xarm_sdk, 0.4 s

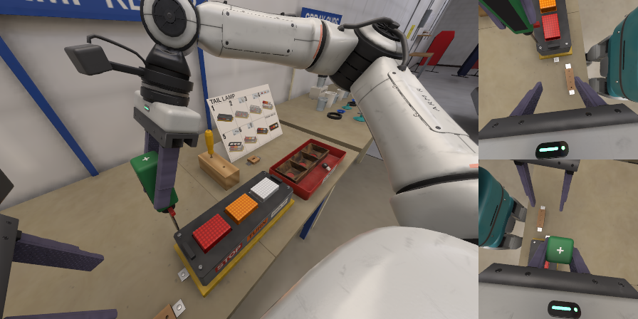R 391 -36 246, -6 37 -93, 99 15 0, 42. L 322 84 180, 4 -29 -95, -99 -15 0, 84. Base. Camera 142 -49 474, 65 -45 -61, -57 -82 0
right.set_servo_cartesian([391.2, -35.7, 246.5, -180.0, -21.8, 98.6])
right.set_gripper_position(278)
left.set_servo_cartesian([321.8, 84.1, 179.6, 180.0, -17.3, -81.4])
left.set_gripper_position(559)
base.move(0.0, 0.0, 0.0)

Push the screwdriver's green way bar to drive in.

right.set_servo_cartesian([390.2, -35.7, 224.1, -180.0, -21.7, 98.6])
right.set_gripper_position(218)
left.set_servo_cartesian([321.8, 83.9, 179.7, 180.0, -17.3, -81.4])
base.move(0.2, -0.1, 0.0)
